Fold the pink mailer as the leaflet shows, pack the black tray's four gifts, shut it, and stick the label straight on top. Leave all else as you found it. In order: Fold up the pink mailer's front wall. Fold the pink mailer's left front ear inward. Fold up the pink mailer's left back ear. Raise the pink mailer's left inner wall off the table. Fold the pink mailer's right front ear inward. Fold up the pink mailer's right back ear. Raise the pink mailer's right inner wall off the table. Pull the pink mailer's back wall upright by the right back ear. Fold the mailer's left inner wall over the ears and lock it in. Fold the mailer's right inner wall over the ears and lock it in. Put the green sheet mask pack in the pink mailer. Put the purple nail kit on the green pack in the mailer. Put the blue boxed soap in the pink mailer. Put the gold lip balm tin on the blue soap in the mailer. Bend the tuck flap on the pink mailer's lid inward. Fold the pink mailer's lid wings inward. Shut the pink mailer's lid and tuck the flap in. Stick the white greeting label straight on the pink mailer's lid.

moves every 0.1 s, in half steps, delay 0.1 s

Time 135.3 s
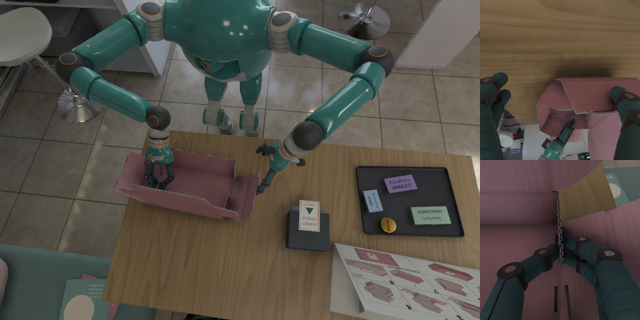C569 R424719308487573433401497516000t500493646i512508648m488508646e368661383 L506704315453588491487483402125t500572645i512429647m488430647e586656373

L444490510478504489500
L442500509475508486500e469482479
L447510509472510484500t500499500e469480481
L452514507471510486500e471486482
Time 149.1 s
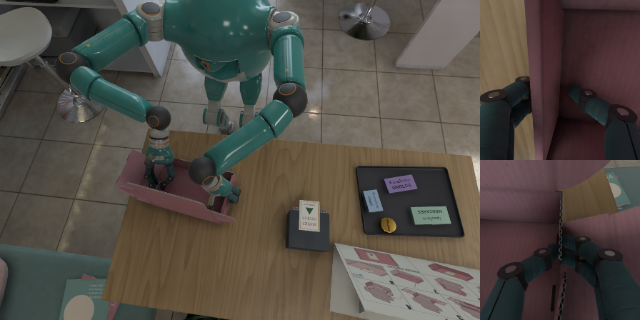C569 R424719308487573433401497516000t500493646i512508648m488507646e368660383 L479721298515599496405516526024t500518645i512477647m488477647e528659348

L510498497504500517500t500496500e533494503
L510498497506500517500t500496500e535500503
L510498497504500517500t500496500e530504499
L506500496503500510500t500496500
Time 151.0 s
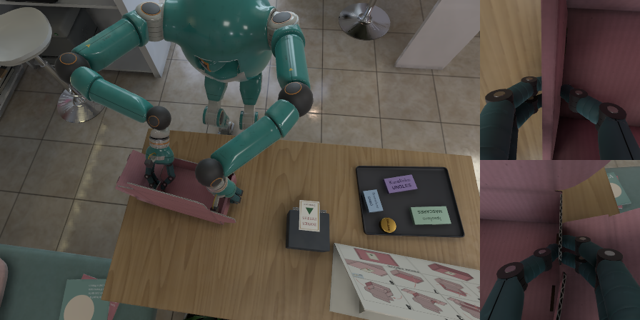C569 R425719308487573433401497516000t500493646i512508647m488507646e368660383 L481721298512599497404512526006t500507644i512484645m488484646e531659348

hold
Lt500497499
Li500501500
Lt500497499m500501500
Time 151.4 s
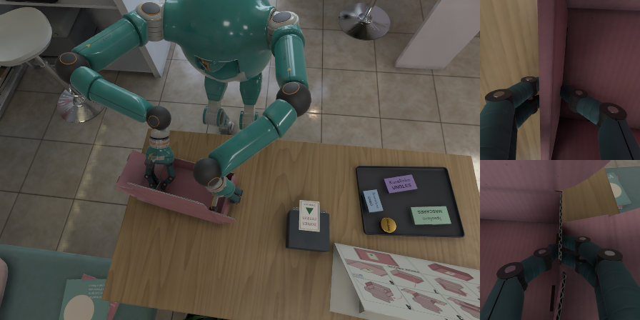C569 R425719308487573433401497516000t500493646i512508647m488507646e368660383 L481721298513599496404514526006t500507644i512484645m488484645e530659348

Rm500495498 L503506499
Rt500506498i500494498m500498499 Li500501499
Rt500499500i500501500m500501500 Lt500498499
Rt500498500i500502500m500502500
Rt500497500i500503500m500503500
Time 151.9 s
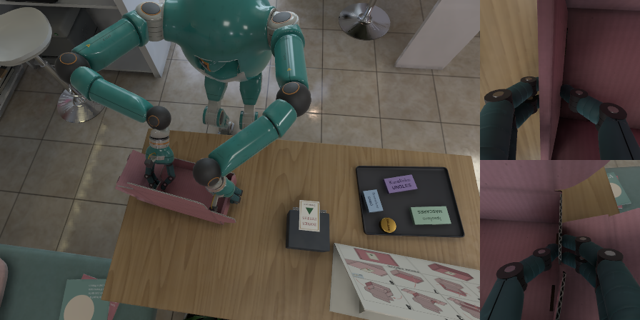C569 R425720309487573433401497516001t500491647i512509648m488508646e368660383 L481721298513599496404514526006t500507644i512484645m488484645e530659348

Rt500497499i500504500m500504500
Rt500491499i500508499m500509500
Rt500482498i500515499m500517500
Rt500477499i500521499m500523500
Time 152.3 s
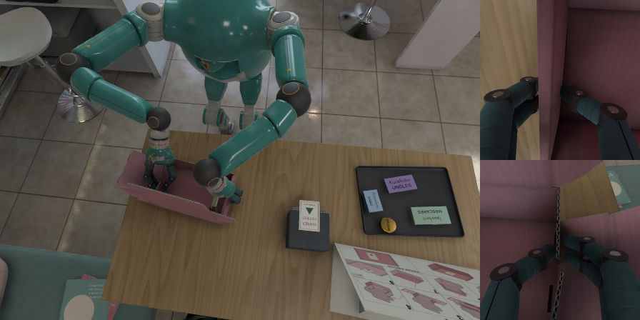C569 R424721309487574434401497516013t500484646i512514647m488514646e368661382 L481721298513599496404514526007t500507643i512484645m488484645e530659348

Rt500475500i500525500m500527501
Rt500482500i500520500 Lm500502500
Rm500513500
Rt500496500m500508500
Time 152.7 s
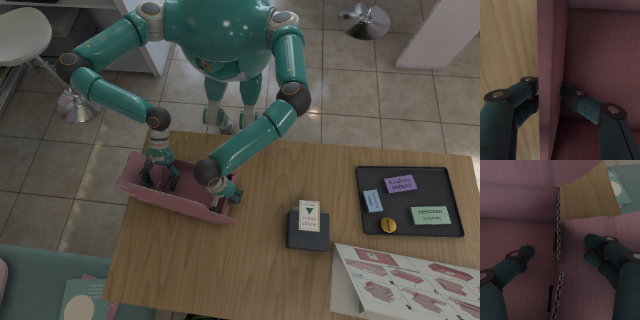C569 R424721309487574434401497516065t500458645i512540647m488540647e368661382 L481721298513599496404514526006t500507643i512484645m488484645e530659348

Rm500506499 Li500502500m500502499
R500500500
R502474512
R506434528m500501500
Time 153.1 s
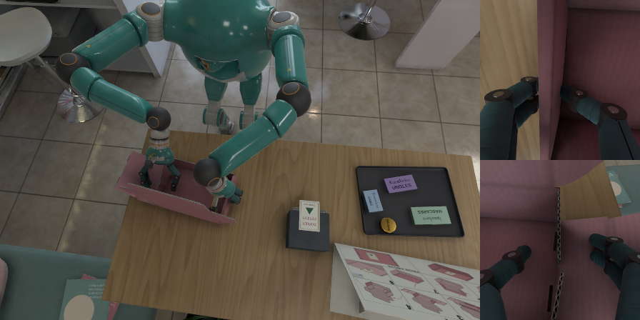C569 R424720309487574434401496516072t500456645i512543647m488546646e368661382 L481721298513599496404514526006t500507643i512484645m488484645e530659348

R508414540503506497500m500498501 Lt500498500
R505414543507512492500m500497501e494452521
R499438536510516485500m500497500e496458520
R494468526513522479500m500498500e495480513 Lt500497499m500503499
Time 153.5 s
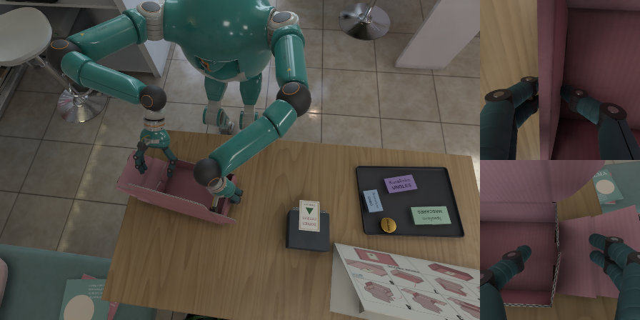C569 R425702317486577437402500521071t500456645i512543647m488545647e367652386 L481721298513599496404514526006t500508644i512484645m488484645e530659348

R491488518515526478500e495494507
R490492515515526478500
R492492514515526478500
R491494516515526478500
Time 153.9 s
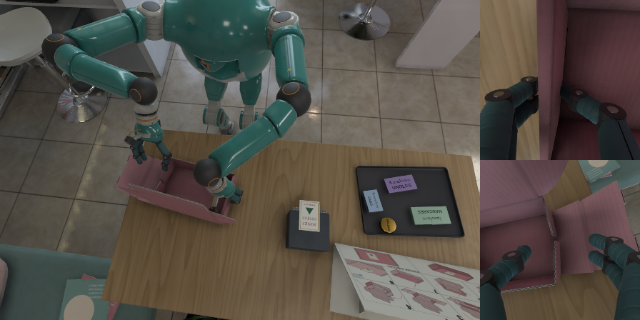C569 R423699322489585448409513540070t500456645i512543647m488543647e365649389 L481721298513599496404514526006t500507644i512484645m488484645e530659348

R492492514515526478500
R491492516515524478500 Li500503499
R490494515515524478500
R490494515515526478500
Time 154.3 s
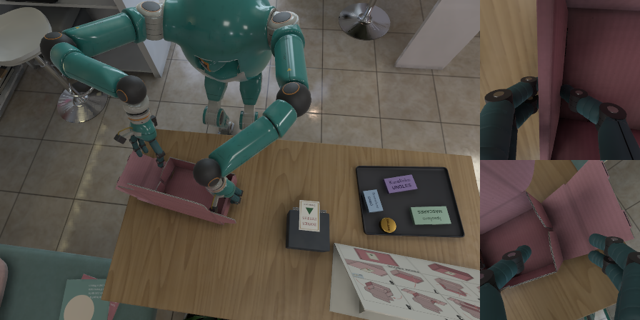C569 R422698326495592460422521559070t500456645i512543647m488543647e364649390 L481721298513599496404514526006t500507644i512484645m488484645e530659348

R490494515515526478500
R490492515515526478500
R490492515515526478500
R491494516515524478500
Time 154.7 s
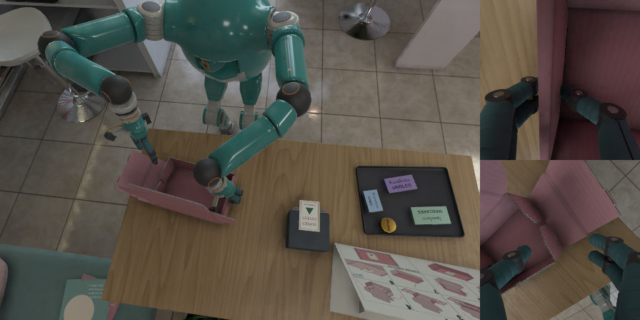C569 R420696329504596471439525576070t500456645i512543647m488543647e361650393 L481721298513599496404514526006t500507644i512484645m488484645e530659348

R489494517514526480500
R486498518513526479500
R480502518511528478500
R476508518510530480500
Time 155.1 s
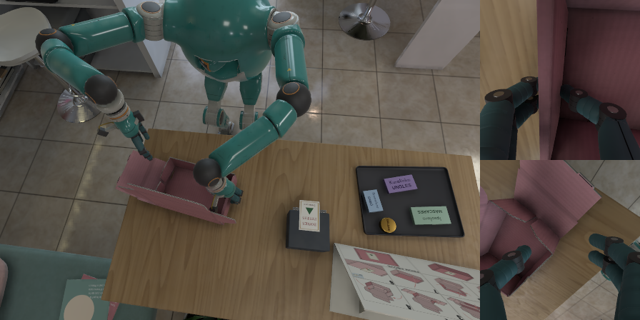C569 R417695333515597479460525588070t500456645i512543647m488543647e357651396 L481721298513599496404514526006t500507644i512484645m488484645e530659348

R472510521507530481500
R470514522506530481500e467504545
R468514522506530481500
R470514522507530481500
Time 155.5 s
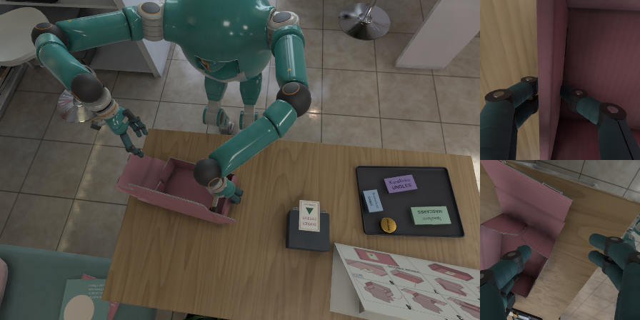C569 R411697338524595480485524596070t500456645i512543647m488543647e350653404 L481721298513599496404514526006t500507644i512484645m488484645e530659348

R470516522507530481500
R468516522506532481500
R468516522506532481500
R470514522507530481500
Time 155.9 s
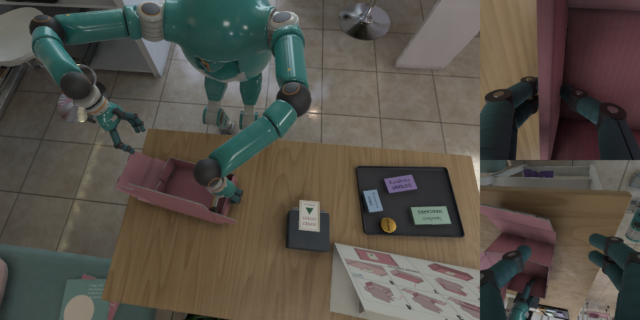C569 R404700343533592477512520597070t500456645i512543647m488543647e343655415 L481721298513599496404514526006t500507644i512484645m488484645e530659348

R470514522507530481500
R470516522505530483500
R484534509504528484500
R505562487505522487500
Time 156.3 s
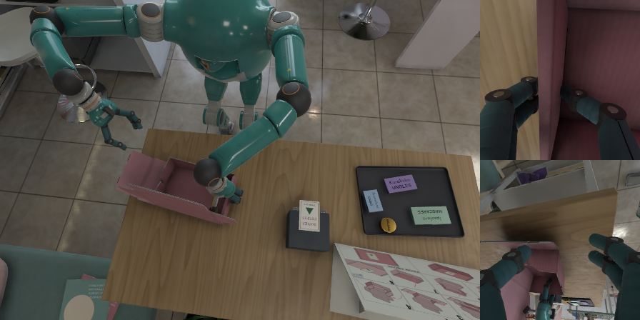C569 R398704348539588473536512592070t500456645i512543647m488543647e339656427 L481721298513599496404514526006t500507644i512484645m488484645e530659348

R517568474503514493500
R519552473
R515530484500500500500
R507512494
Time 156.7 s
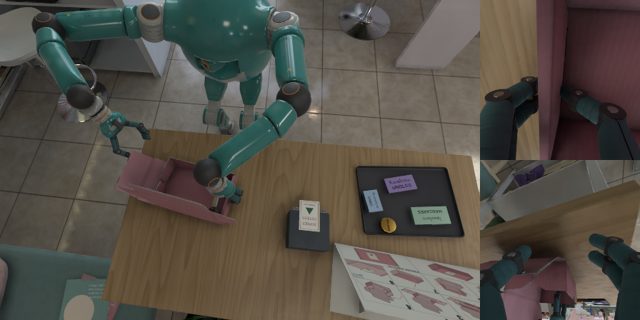C569 R401716343541587471545508589070t500456645i512543647m488543647e339660424 L481721298513599496404514526006t500507644i512484645m488484645e530659348

R501502498500500500500
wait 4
R500498500
hold
hold
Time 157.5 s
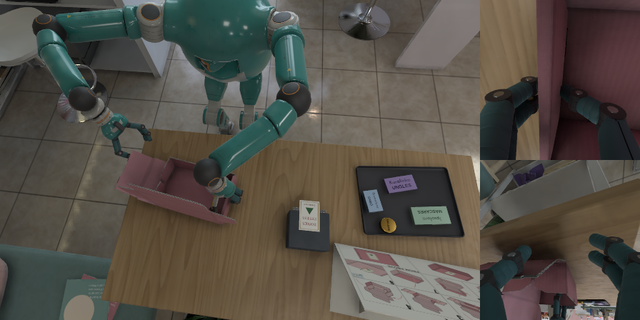C569 R402717343541586471545508589070t500456645i512543647m488543647e339660423 L481721298513599496404514526006t500507644i512484645m488484645e530659348

R500498500
R506486496497498501500
R514470491492496503500
R528458490488498508500e510482487
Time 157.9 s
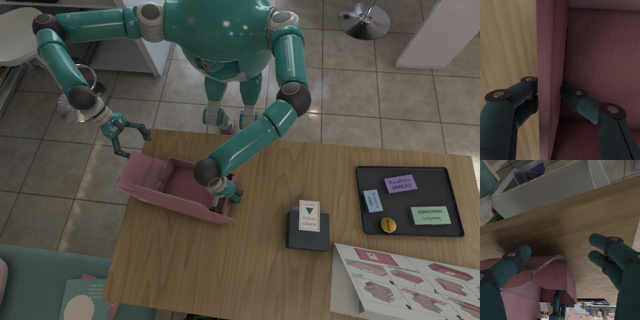C569 R402715342541586470544510589070t500456645i512543647m488543647e339660423 L481721298513599496404514526006t500507644i512484645m488484645e530659348

R539454488489498511500
R548456487489498513500 Lt500498500
R553464485488498515500
R556470484484498517500
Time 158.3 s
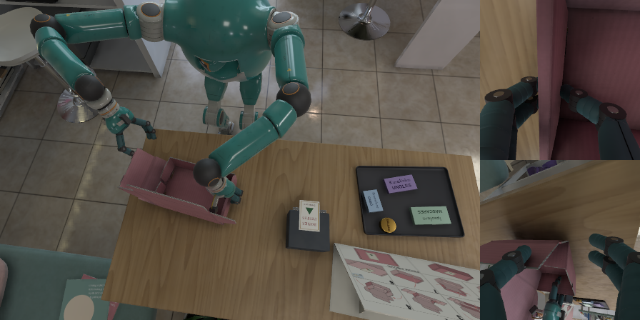C569 R411705339534587463541521589070t500456645i512543647m488543647e342657418 L481721298513599496404514526006t500507644i512484645m488484645e530659348

R552478482483498521500
R543486485484496519500
R533494487483494515500
R528498490483492515500
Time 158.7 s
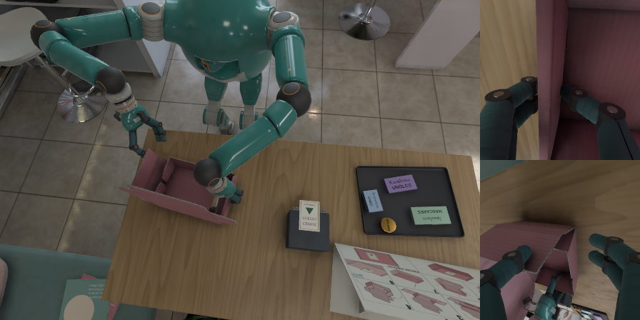C569 R421701336523586454534537586070t500456646i512543647m488543647e348654408 L481721298513599496404514526006t500508644i512484645m488484645e530659348

R527498491483490515500
R525502491483488515500
R523508490481488514500e513494484
R522510489481486514500
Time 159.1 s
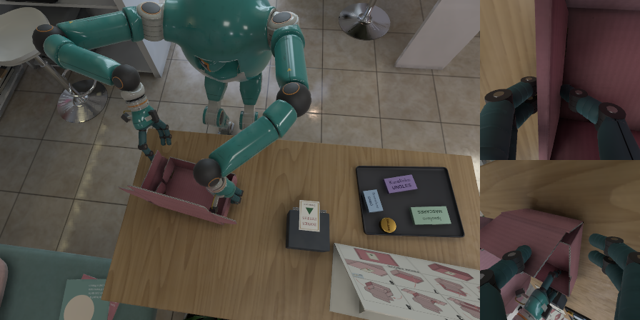C569 R427701334518581445523551583070t500456646i512543647m488543647e351653403 L481721298514599496404514526006t500508644i512484645m488484645e530659348

R522508489479486515500
R523512490476494516500
R522514487477500515500
R517512485485490511500
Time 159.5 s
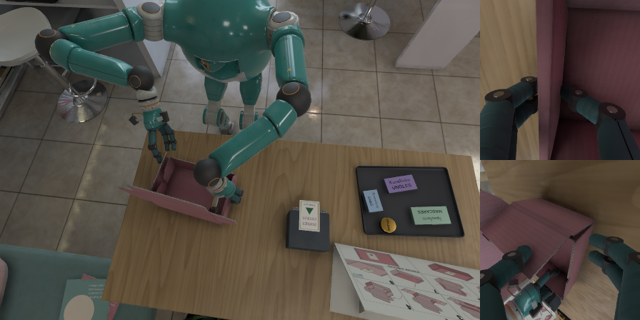C569 R432703331513573433510566574070t500456646i512543647m488543647e354653398 L481721298514599496404514526006t500508644i512484645m488484645e530659348

R507508483496478509500
R498508482503474510500
R498508482504474510500
R498508482506476511500
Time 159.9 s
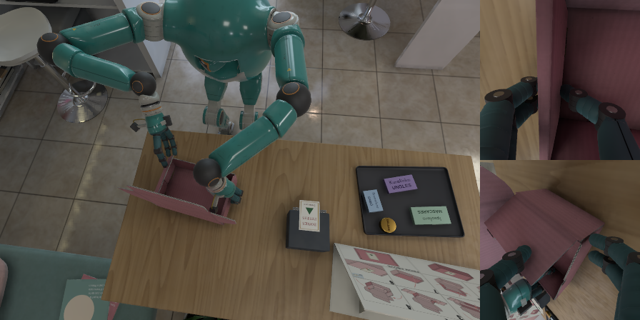C569 R433705328518572433494569572070t500456646i512543647m488543647e355655397 L481721298514599496404514526006t500508644i512484645m488484645e530659348

R500510483508478512500
R500510483509478514500e509488493
R500510483512478513500
R501510486520482514500
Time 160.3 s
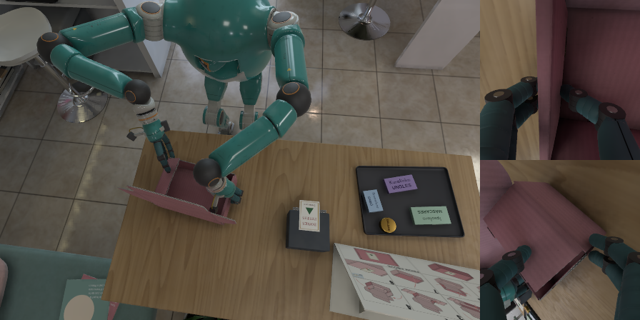C569 R433707324522577440475563573070t500456645i512543647m488543647e356654396 L481721298514599496404514526006t500508645i512484645m488484645e530659348

R504512489529488514500
R506512490531492514500t500501500
R506514490531496514500
R504514491529500514500
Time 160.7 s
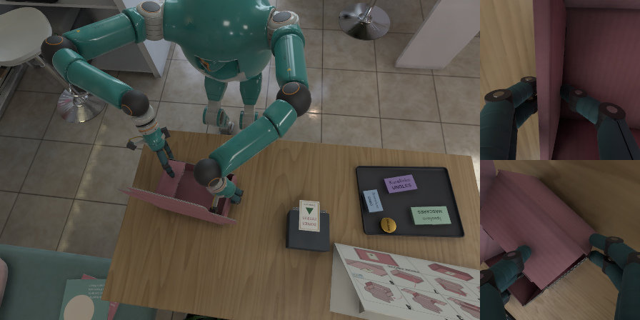C569 R434709322518589459463545581070t500456645i512543647m488543647e362652391 L481721298514599496404514526006t500507644i512484645m488484645e530659348

R502514494528502511500
R497512507515496506500
R491508518503486503500
R487504516502474501500
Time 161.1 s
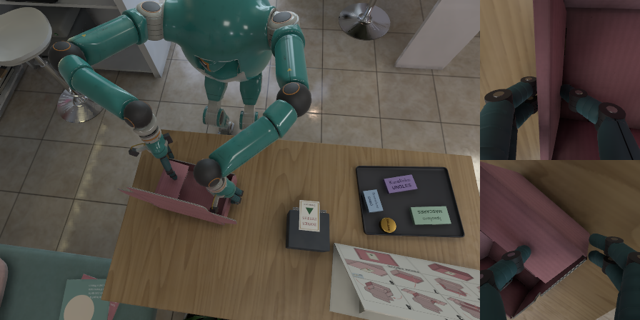C569 R434712323513595473458530586071t500455645i512543647m488543647e369652385 L481721298513599496404514526006t500507644i512484645m488484645e530659348

R487504506504466501500
R487504495506464502500
R490504487505464504500t500503500
R494504483505464504500
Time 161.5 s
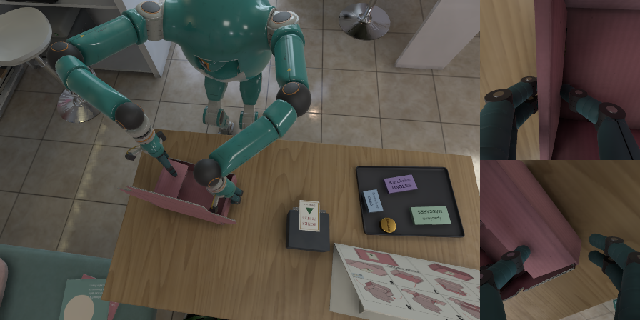C569 R431712323517596479438528574071t500454645i512543647m488543647e366654387 L481721298513599496404514526006t500507645i512484645m488484645e530659348

R496504483505466504500t500503500
R496502488503478503500
hold
hold
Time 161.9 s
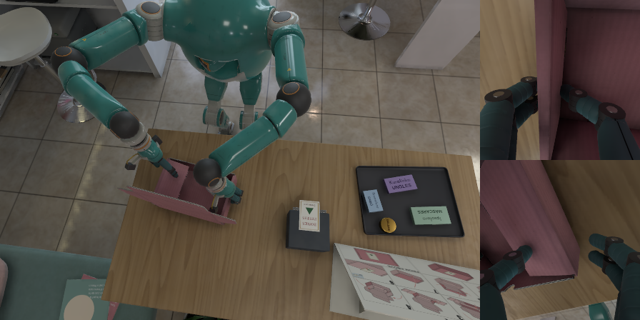C569 R430712321519597485424524560069t500457645i512543647m488543647e368656384 L481721298513599496404514526006t500508645i512484645m488484645e530659348

Rt500500501
R501502498502500501500t500505500i500496500m500496500
R503506493503492503500t500512500i500488500m500488500
R506512490502486505500t500512500m500488500
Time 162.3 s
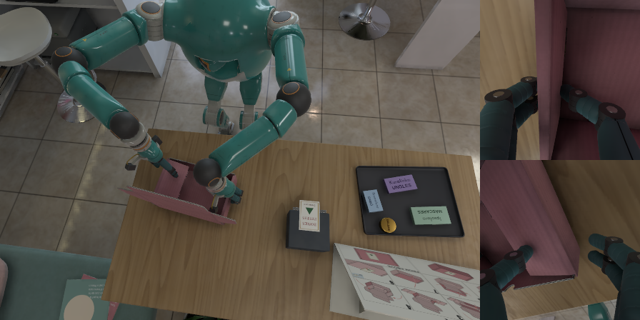C569 R430713321519597485423524559065t500459646i512541647m488542647e368656384 L481721298513599496404514526006t500507645i512484645m488484645e530659348

R509516488502482505500t500512500i500488500m500488500e521502485
R506516490504482506500t500502500i500499500m500499500
R504514491506482507500t500502499i500499499m500499499
R500516489505482509500t500501499i500500499m500500499
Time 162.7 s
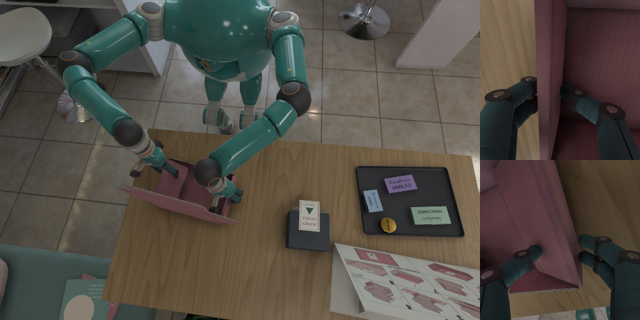C569 R432715318517598489415520549045t500469645i512531647m488531647e372657381 L481721298514599496404514526006t500508645i512484645m488484645e530659348

R497516490505482509500
R497516490505482509500t500501500i500499500
R499514487503476508500t500504500i500496500m500497500 Lt500497499
R498510484502474507500
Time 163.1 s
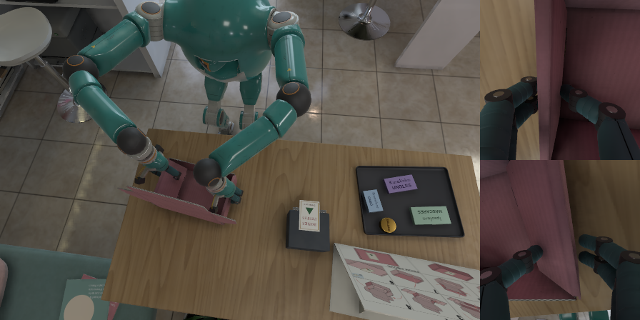C569 R431718316513599495408514537043t500470644i512530646m488531646e377659378 L481721298513599496404514526006t500508645i512484645m488484645e530659348

R499506487501482503500m500496500
R502504490t500504500i500497500m500497500
R505506493i500497500m500497500
R506506491500500504500i500496500m500496500
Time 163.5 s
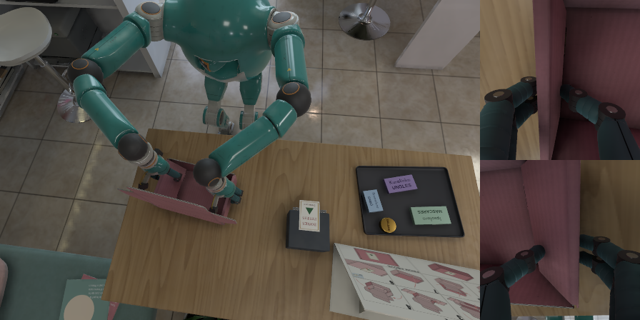C569 R431718314512599497404512527037t500474644i512528646m488528646e380660376 L481721298514599496404514526006t500507644i512484645m488484645e530659348

R503512493502500512500t500503499i500494499m500495499
R501518492505500521500t500504500i500493499m500493499
R501520492508500529500t500505500i500492499m500493499
R500516494508502529500t500505500i500493499m500493499
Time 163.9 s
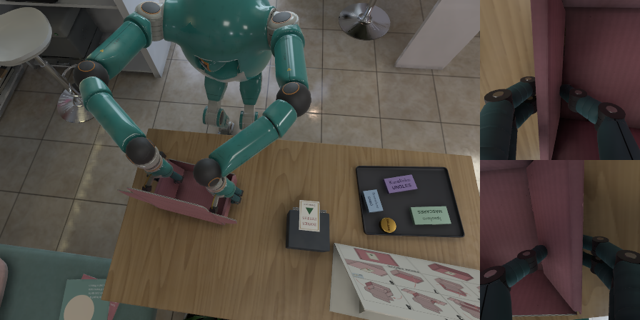C569 R431721313500600500404500527032t500477644i512526646m488526646e385660374 L481721298514599496404514526006t500507644i512484645m488484645e530659348

R501510496503502519500t500504499i500493499m500493499
R501506496502500507500t500501500i500496499m500496500
Rt500498501i500498500m500498500
Rt500497501
